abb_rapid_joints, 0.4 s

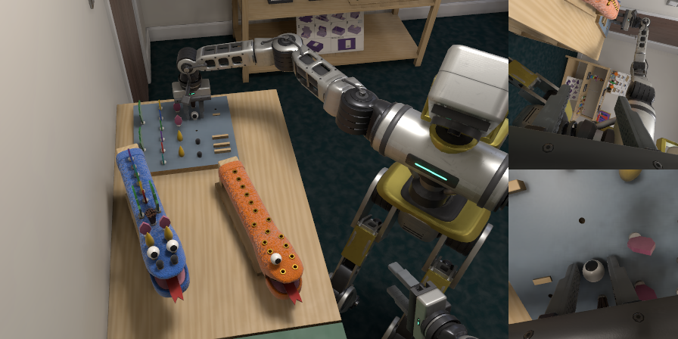R joints 96 114 -105 62 -88 81 -100, 111 -736 39, 0 0 -100, 75 -66 0, 34. L joints 67 53 -69 109 146 -68 14, 328 57 202, -44 -84 -31, -15 -27 95, 56. Torso joints 356. Base. Camera 887 134 1107, -51 -41 -76, -63 78 1
T_ROB_R: MoveAbsJ [95.8,113.7,-104.8,62.4,-87.7,80.7,-99.9], vmax, fine, tool0;
T_ROB_R: g_MoveTo 34.4;
T_ROB_L: MoveAbsJ [67.1,53.1,-69.4,109.0,145.8,-68.3,14.0], vmax, fine, tool0;
T_ROB_L: g_MoveTo 56.0;
Set_torso [355.6];
Set_base [0.0,0.0,0.0];

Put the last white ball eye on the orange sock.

T_ROB_R: MoveAbsJ [95.7,113.8,-104.5,62.5,-87.7,80.9,-99.9], vmax, fine, tool0;
T_ROB_R: g_MoveTo 0.4;
